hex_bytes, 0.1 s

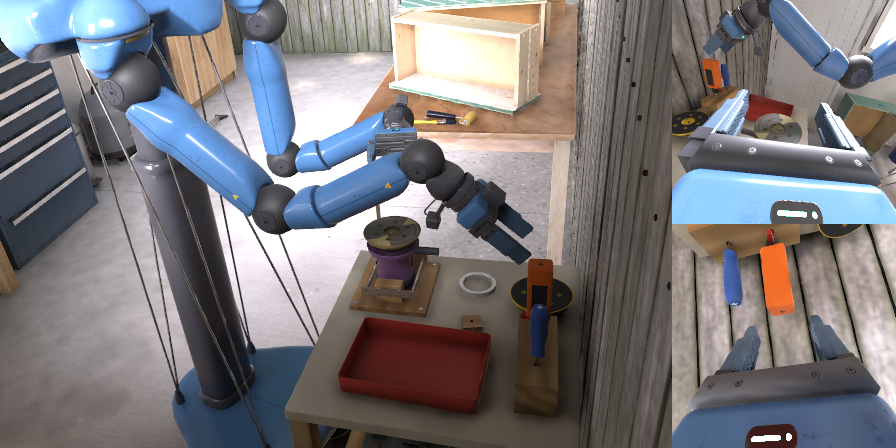R 249 651 963, 71 67 -21, 28 0 96, 72. L 56 647 1316, -13 2 -99, -99 0 13, 94. Base. Camera 1720, -6 51 86, 99 11 0

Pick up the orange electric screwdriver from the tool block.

88B7F58AC7ED80D8133BE800800800800800800000800800800
